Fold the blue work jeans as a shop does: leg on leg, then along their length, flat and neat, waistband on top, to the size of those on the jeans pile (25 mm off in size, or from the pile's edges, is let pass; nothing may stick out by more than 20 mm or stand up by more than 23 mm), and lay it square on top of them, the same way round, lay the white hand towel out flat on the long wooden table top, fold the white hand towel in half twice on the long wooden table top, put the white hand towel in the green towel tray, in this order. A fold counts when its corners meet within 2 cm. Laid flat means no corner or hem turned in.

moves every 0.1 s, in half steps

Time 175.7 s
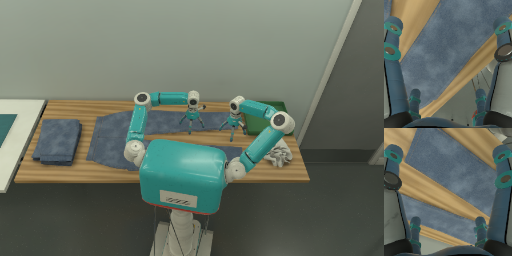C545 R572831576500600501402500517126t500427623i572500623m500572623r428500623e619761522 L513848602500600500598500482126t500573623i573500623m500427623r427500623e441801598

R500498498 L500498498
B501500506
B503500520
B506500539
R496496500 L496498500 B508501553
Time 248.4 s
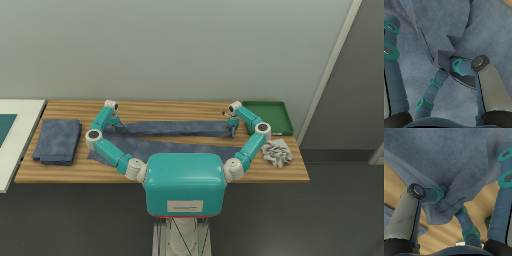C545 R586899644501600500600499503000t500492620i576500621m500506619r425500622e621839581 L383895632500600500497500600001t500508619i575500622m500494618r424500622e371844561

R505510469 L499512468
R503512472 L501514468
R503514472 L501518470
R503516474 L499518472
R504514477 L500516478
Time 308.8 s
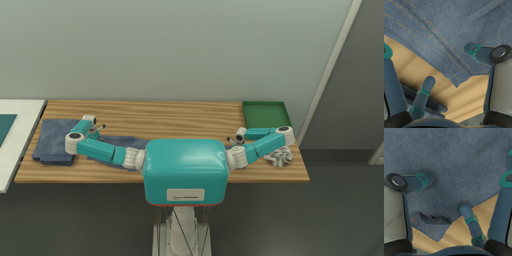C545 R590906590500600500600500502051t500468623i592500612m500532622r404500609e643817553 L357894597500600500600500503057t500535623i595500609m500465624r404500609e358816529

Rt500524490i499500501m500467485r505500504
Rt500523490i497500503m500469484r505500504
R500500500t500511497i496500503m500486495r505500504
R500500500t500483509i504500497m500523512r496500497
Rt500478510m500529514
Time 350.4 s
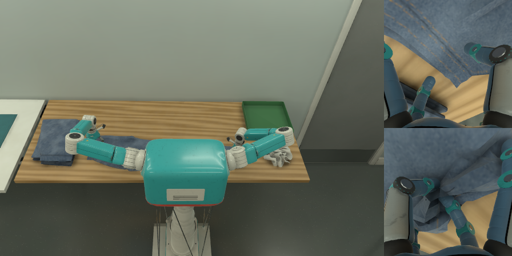C545 R590906590499600500600501502001t500477622i580500620m500492616r422500621e643817553 L357894597500600500600500503057t500535623i595500609m500465624r404500609e358816529

Ri497500501r503500501
Ri497500501r502500501
R502498500500500500500i497500502
R502496498500500498500m500474469
R500490498
R494478497i499500500
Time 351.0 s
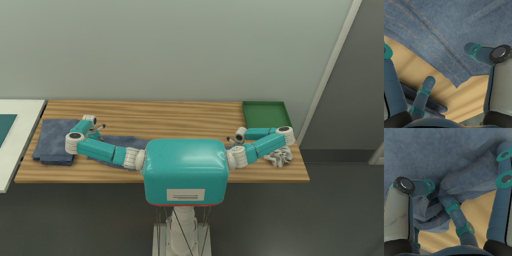C545 R590905590500600500600500502001t500478622i576500622m500492616r424500622e643817553 L357894597500600500600500503057t500535623i595500609m500465624r404500609e358816529

R490464497500500498500
R484454498
R480452500i499500500
R476456499
R476462499
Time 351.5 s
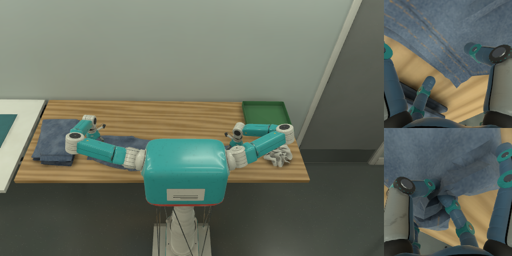C545 R585894589500600500600500502001t500478622i575500622m500492616r424500622e642813554 L357894597500600500600500503057t500535623i595500609m500465624r404500609e358816529

R478468498
R482476498
R488482499
R492488499
hold
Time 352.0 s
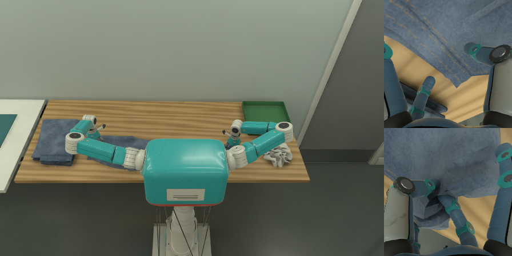C545 R581889589500600500600500502001t500478622i575500622m500492616r424500622e641812556 L357894597500600500600500503057t500535623i595500609m500465624r404500609e358816529

hold
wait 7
R496492498
R490484499
R480472500
R472464499
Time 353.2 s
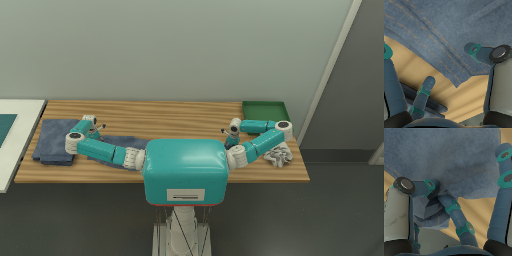C545 R579886589500600500600500502001t500478622i575500622m500492616r424500622e640811557 L357894597500600500600500503057t500535623i595500609m500465624r404500609e358816529

R462458498
R456454499
R452454499e470480535
R450456499e466484538
R448460499500498498500e466486540
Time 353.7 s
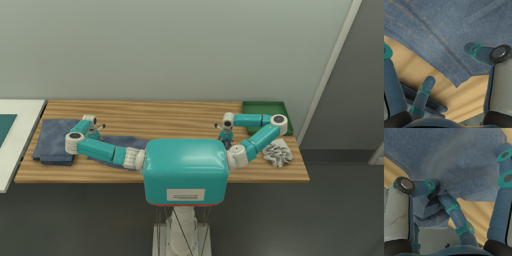C545 R565874589501600500600499503001t500478622i575500622m500492616r424500622e634807565 L357894597500600500600500503057t500535623i595500609m500465624r404500609e358816529

R448464499500498498500
R443466498499498494500
R439466498499498492500
R438468498501496492500
R438470498501496492500
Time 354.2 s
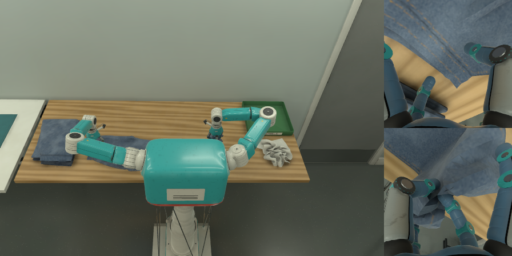C545 R550866589507600500600493505001t500478622i575500622m500492616r424500622e619804578 L357894597500600500600500503057t500535623i595500609m500465624r404500609e358816529

R438474498501498492500
R436476499501498490500
R436484499501496490500
R437492496499496492500
R441502496499498492500
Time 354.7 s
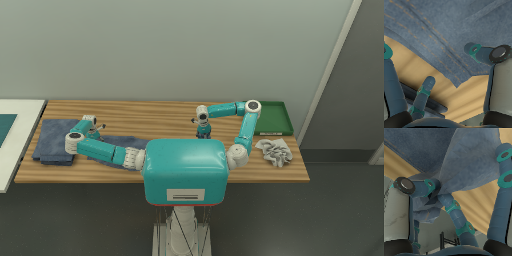C545 R534862589514599500599486508000t500478622i575500622m500492616r424500622e599802589 L357894597500600500600500503057t500535623i595500609m500465624r404500609e358816529

R441512496501498492500e422498520
R439522496501496492500e419508518
R441530496501496492500e423518516
R443536498501498492500e425524512
R445540498501498492500e420524506
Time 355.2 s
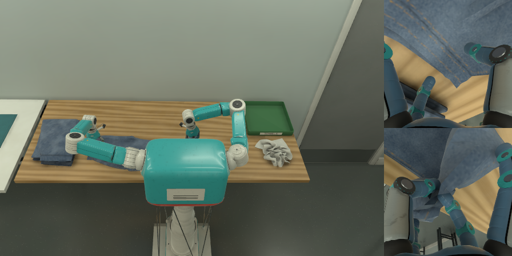C545 R517871589524597500597477510000t500478622i575500622m500492616r424500622e578805594 L357895597500600500600500503057t500535623i595500609m500465624r404500609e358816529

R445540498501498492500
R449540497501498492500
R453542495501500492500
R455544495501502494500
R457548496501504494500
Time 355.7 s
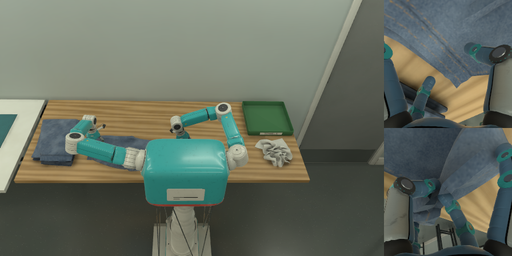C545 R504883588531595500595469510000t500478622i575500622m500492616r424500622e559813593 L357894597500600500600500503057t500535623i595500609m500465624r404500609e358816529

R459550496503504494500
R463548494504504496500
R467544495502504498500
R476540497502506498500
R482532498504506500500
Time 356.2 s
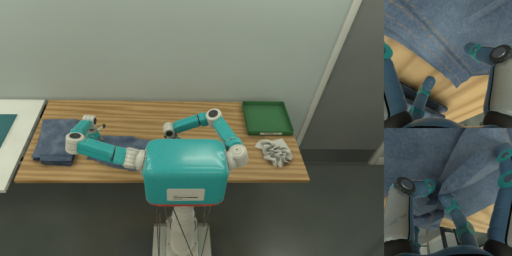C545 R496896587535594500594465505000t500478622i575500622m500492616r424500622e546822590 L357894597500600500600500503057t500535623i595500609m500465624r404500609e358816529

R488522497
R492514497502502502500
R496506498
hold
hold
hold
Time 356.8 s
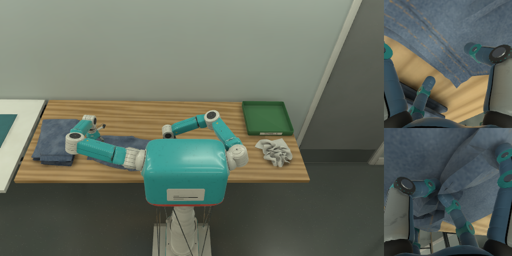C545 R494899587534594501594466503000t500478622i575500622m500492616r424500622e544824589 L357894597500600500600500503057t500535623i595500609m500465624r404500609e358816529

R498498498500502502500
R494498499498502504500
R488498499499500508500
R484498498499500514500
R481500496500500516500
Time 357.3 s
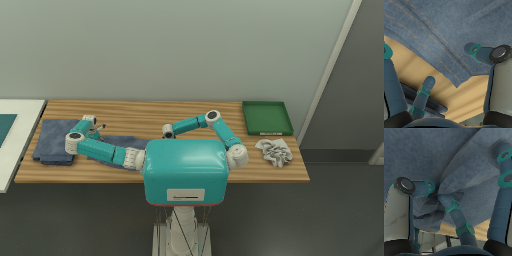C545 R491899587527596500596473503000t500478622i575500622m500492616r424500622e545825590 L357894597500600500600500503057t500535623i595500609m500465624r404500609e358816529

R479500496500500518500
R480500498500500516500
R484498498499500514500
R490498497499500510500
R494498499501502506500
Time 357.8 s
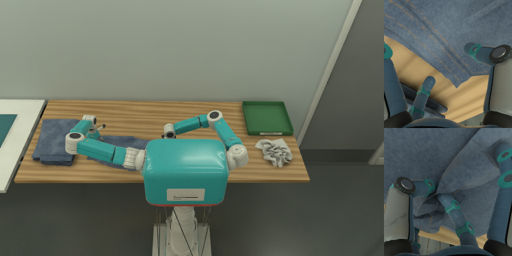C545 R487900587515599500599485503000t500478622i575500622m500491615r424500622e548825590 L357894597500600500600500503057t500535623i595500609m500465624r404500609e358816529

hold
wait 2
Rt500525485i502500499m500480478r498500499
Rt500504497i510500495m500505499r490500495
Rt500476502i513500493m500539510r484500490
Rt500466501i516500490m500559509r485500490
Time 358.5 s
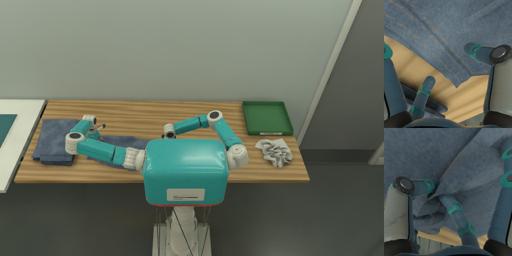C545 R486900587514599500599486502012t500474622i583500618m500500617r416500618e548826590 L357894597500600500600500503057t500535623i595500609m500465624r404500609e358816529

Rt500466501i513500491m500557506r489500492
Rt500484499m500538499r493500495
Ri505500496m500518497r496500497
Rr498500498
hold
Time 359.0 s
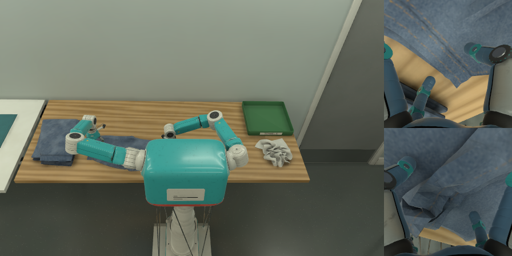C545 R486900587514599500599486502100t500443623i596500608m500556623r404500609e548826590 L357894597500600500600500503057t500535623i595500609m500465624r404500609e358816529

hold
hold
Rr498500498
Rr498500498
Rr498500498
Rr498500498
Rr498500498
Rr496500496
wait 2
R502496498500498504500
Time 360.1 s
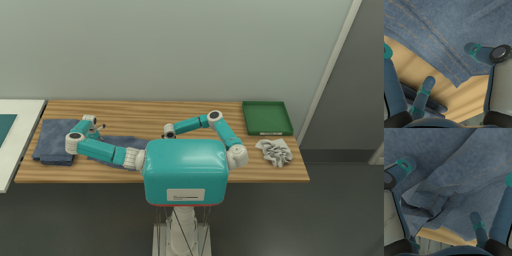C545 R487900587514599500599486502101t500443623i597500608m500557623r408500612e548826590 L357894597500600500600500503057t500535623i595500609m500465624r404500609e358816529

R504494498499498508500
R506490499499500512500
R508488499500500516500
R508488499498500522500
R510488499499500528500
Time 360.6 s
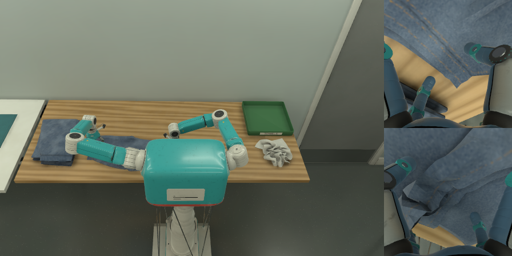C545 R488898587501600500600499503101t500443623i597500608m500557623r408500612e557825593 L357894597500600500600500503057t500535623i595500609m500465624r404500609e358816529

R510488499499500528500
R508490497499500528500
R506492497499500528500
R506494497499500528500
R504498498499500528500
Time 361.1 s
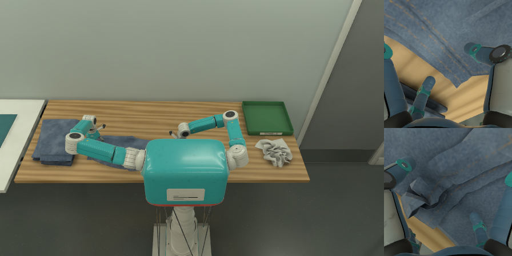C545 R489896587475597499597525503101t500443623i597500608m500557623r408500612e573828594 L357894597500600500600500503057t500535623i595500609m500465624r404500609e358816529

R502500498499500526500
R502502498499500526500
R500502498499500526500
R498502498500500520500
R494500499499500514500
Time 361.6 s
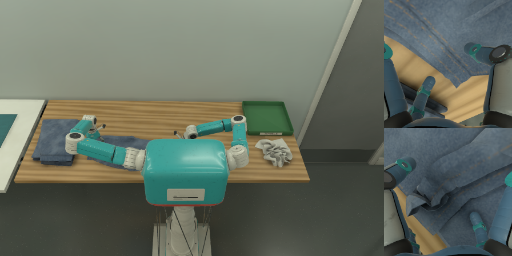C545 R489896587453588499588547503101t500443623i597500608m500557623r408500612e585835592 L357894597500600500600500503057t500535623i595500609m500465624r404500609e358816529

R482500498499500508500
R474500499m500499500
R468498497
R470496497
R478498498m500499501
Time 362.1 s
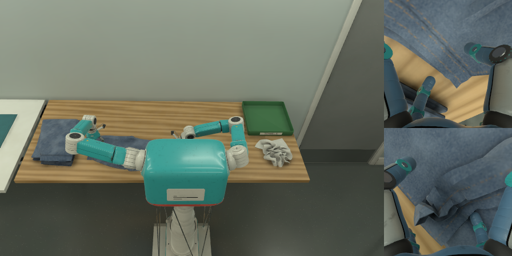C545 R482896587450587498587550502101t500443623i597500608m500557623r408500612e580837592 L357894597500600500600500503057t500535623i595500609m500465624r404500609e358816529

R486498499
R492498499m500498501
hold
hold
hold
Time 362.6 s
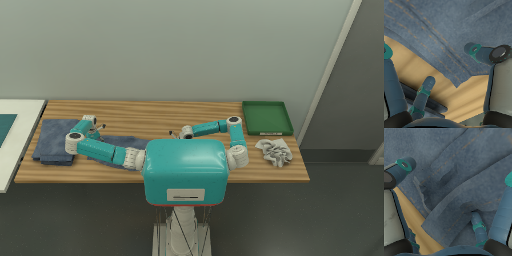C545 R480896587450587499587550502101t500443623i597500608m500557623r408500612e578838592 L357894597500600500600500503057t500535623i595500609m500465624r404500609e358816529

Rm500498500
hold
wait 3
R496498498
R492496497
R484494498
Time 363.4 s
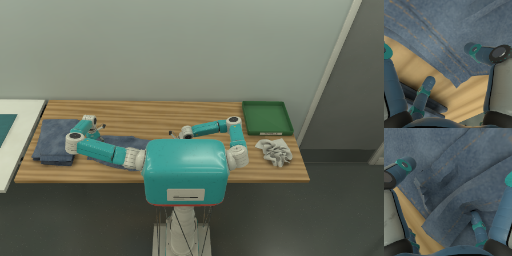C545 R480896587450587499587550502100t500443623i597500608m500556623r408500612e577838592 L357894597500600500600500503057t500535623i595500609m500465624r404500609e358816529

R478492498m500500499
R474488499
R472484497m500501500
R470482497502500502500
R470480497
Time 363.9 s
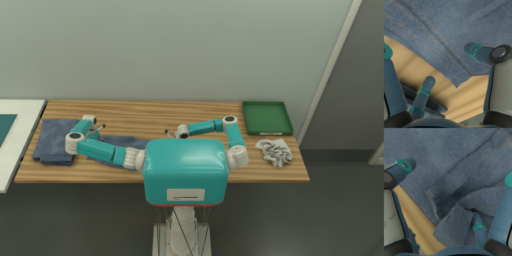C545 R472894587450586499586550503101t500443623i597500608m500557623r408500612e571837593 L357894597500600500600500503057t500535623i595500609m500465624r404500609e358816529

R470482499
R468486497
R466490500
R466492498
R468498497
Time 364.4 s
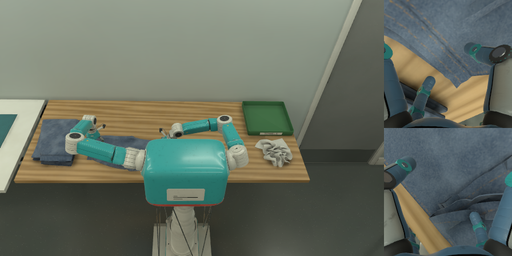C545 R463891587450586499586550503101t500443623i597500608m500557623r408500612e562836592 L357894597500600500600500503057t500535623i595500609m500465624r404500609e358816529

R468502497
R466504498
R466504498
R468500497
R470498499
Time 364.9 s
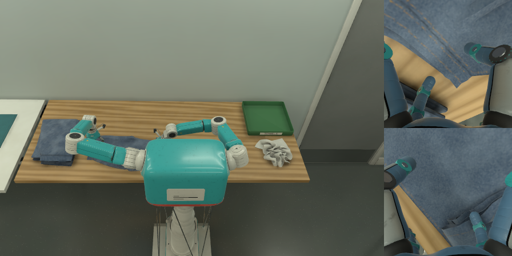C545 R454892586450586499586550503101t500443623i597500608m500557623r408500612e553837590 L357894597500600500600500503057t500535623i595500609m500465624r404500609e358816529

R474496499
R480496498
R486494497
R492496497
R496496498
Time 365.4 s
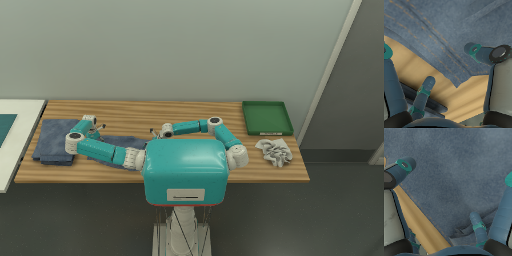C545 R449892586450586499586550503101t500443623i597500608m500557623r408500612e548836588 L357894597500600500600500503057t500535623i595500609m500465624r404500609e358816529

hold
hold
hold
R504490500500500498500t500509500m500491500 L500498498t500499500m500501500
R508482501500500496500t500512500m500488500 L500500498
R514472501501500492500t500511500m500488500 L498502498
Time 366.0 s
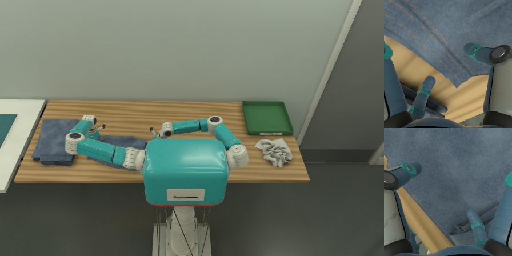C545 R450889586451587499587549502083t500452623i597500608m500548623r408500612e548835589 L357895597500600500600500503056t500535623i595500609m500465624r404500609e358816529

R522462502501500490500t500506500m500495500 L498504500
R532454503501500486500t500503500m500495500 L498506500
R541454504500500484500t500499500m500499500 L498508498
R547460505501500486500t500505499i499500501m500483497r497500497 L498506498
R553470505499500486500t500503500i499500500m500498500r496500496 L498504498
